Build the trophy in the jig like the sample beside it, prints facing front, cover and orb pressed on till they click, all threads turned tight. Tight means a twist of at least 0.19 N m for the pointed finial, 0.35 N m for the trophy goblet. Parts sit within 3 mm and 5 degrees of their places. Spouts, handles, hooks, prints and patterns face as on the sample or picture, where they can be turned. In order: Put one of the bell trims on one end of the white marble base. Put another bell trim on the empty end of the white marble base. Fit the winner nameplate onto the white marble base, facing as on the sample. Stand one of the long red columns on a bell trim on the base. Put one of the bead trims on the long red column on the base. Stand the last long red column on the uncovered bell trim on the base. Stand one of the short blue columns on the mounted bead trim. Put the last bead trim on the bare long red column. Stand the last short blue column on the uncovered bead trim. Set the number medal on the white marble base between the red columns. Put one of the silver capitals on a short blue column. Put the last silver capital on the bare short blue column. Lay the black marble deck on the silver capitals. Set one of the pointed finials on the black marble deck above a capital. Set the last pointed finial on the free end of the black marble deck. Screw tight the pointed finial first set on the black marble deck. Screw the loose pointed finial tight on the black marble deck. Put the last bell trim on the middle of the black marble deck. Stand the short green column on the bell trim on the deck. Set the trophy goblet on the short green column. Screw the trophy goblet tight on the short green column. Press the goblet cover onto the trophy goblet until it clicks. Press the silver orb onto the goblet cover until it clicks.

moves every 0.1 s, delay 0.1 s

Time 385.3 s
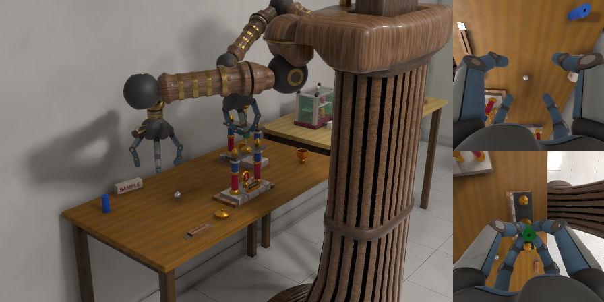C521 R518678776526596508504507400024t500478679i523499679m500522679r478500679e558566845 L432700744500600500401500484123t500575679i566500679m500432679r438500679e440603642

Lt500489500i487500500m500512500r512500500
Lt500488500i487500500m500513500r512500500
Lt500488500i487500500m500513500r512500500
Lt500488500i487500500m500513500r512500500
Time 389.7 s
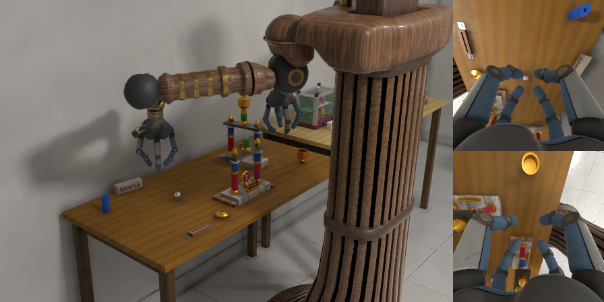C521 R562694830511599504522501402068t500456679i544500679m500544679r456500678e629570871 L432700744500600500401500484040t500530679i529500678m500470678r470500679e440603642

R531521535499496504500e545508495
R531522534499496503500e542509494
R530524534499497503500e536511493
R529526533499497503500
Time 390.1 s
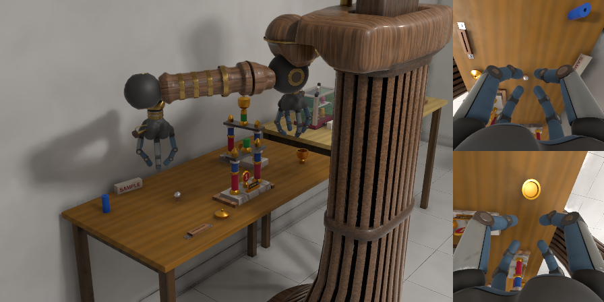C521 R575704846506600502528500404068t500456679i544500679m500544679r456500678e651573869 L432700744500600500401500484040t500530679i529500678m500470678r470500679e440603642

R526528529500497503500
R523530525500497502500
R517528518500498502500
R510525511500499502500
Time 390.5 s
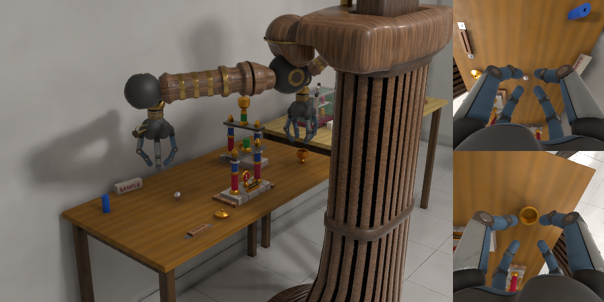C521 R584715857502600500532500405068t500456679i544500679m500544679r456500678e664580867 L432700744500600500401500484040t500530679i529500678m500470678r470500679e440603642

R505518505500499501500
R502511501
R501505499
hold
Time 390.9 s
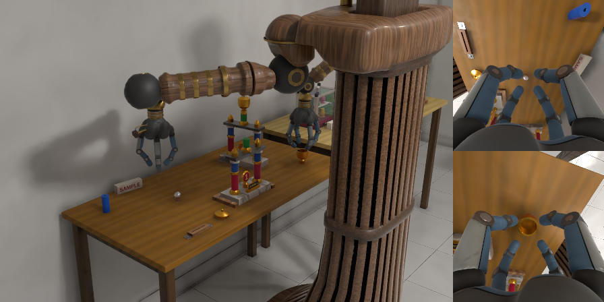C521 R587724861500600499533499406068t500456679i544500679m500544679r456500678e667586867 L432700744500600500401500484040t500530679i529500678m500470678r470500679e440603642

hold
R500499500
hold
R500500499
R500503499
